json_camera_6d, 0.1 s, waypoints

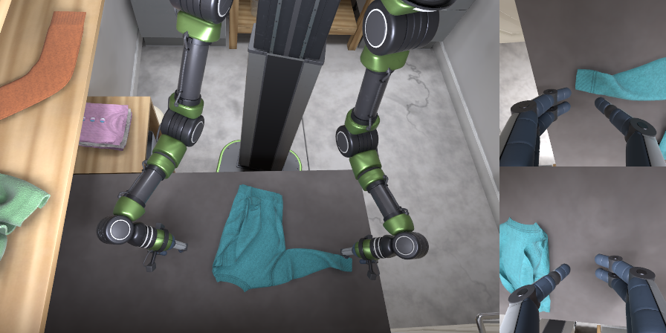R -239 255 1041, 14 43 89, -99 0 15, 36, tips 0 -27 146, 12 26 147, -12 26 147. L 346 297 1109, -7 42 91, -99 -13 -2, 35, tips 0 26 146, 12 -25 147, -12 -25 147. Base. Camera 1186, 7 -42 -91
{"right": {"position": [-0.239, 0.255, 1.041], "rotation": [-0.066, 0.905, -0.420, -0.988, -0.001, 0.154], "gripper": 0.036, "thumb": [0.000, -0.027, 0.146], "index": [0.012, 0.026, 0.147], "middle": [-0.012, 0.026, 0.147]}, "left": {"position": [0.346, 0.297, 1.109], "rotation": [-0.108, 0.899, -0.424, -0.992, -0.128, -0.020], "gripper": 0.035, "thumb": [0.000, 0.026, 0.146], "index": [0.012, -0.025, 0.147], "middle": [-0.012, -0.025, 0.147]}, "base": [0.000, 0.000, 0.000]}

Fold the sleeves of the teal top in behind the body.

{"right": {"position": [-0.240, 0.255, 1.041], "rotation": [-0.066, 0.905, -0.420, -0.988, -0.001, 0.154], "gripper": 0.036, "thumb": [0.000, -0.026, 0.146], "index": [0.012, 0.026, 0.147], "middle": [-0.012, 0.026, 0.147]}, "left": {"position": [0.346, 0.309, 1.124], "rotation": [-0.112, 0.898, -0.425, -0.992, -0.128, -0.010], "gripper": 0.032, "thumb": [0.000, 0.024, 0.145], "index": [0.012, -0.023, 0.147], "middle": [-0.012, -0.023, 0.146]}, "base": [0.000, 0.000, 0.000]}
